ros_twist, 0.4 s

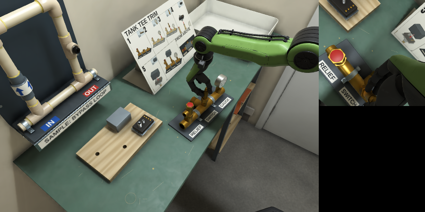R 597 -210 120, -60 -5 -80, 80 -1 -60, 19, tips 13 30 124, 24 61 125, 6 66 125, -10 44 55. Base. Camera 446 410 773, 32 -56 -77, -87 -48 -1

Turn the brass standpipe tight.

twist: {linear: {x: -0.001, y: -0.002, z: 0.000}, angular: {x: -0.07, y: -0.14, z: -2.01}}
gripper: {position: 0.002}
thumb: {thumb_x: 0.003, thumb_y: 0.000, thumb_z: 0.000}
index: {index_x: 0.000, index_y: 0.000, index_z: 0.000}
middle: {middle_x: 0.000, middle_y: 0.000, middle_z: 0.000}
ring: {ring_x: 0.000, ring_y: 0.000, ring_z: 0.000}
cmd_vel: {linear: {x: 0.000, y: 0.000}, angular: {z: 0.000}}
